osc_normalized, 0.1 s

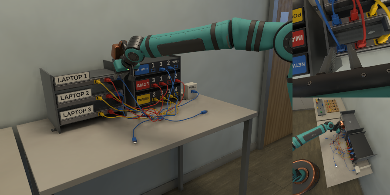R 788 459 224, 78 14 -62, -17 99 0, 29. Camera -329 789 471, 88 -37 -30, -40 -92 -5

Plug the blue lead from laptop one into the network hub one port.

[-0.126, -0.008, 0.048, -0.012, 0.033, 0.036, 0.44]
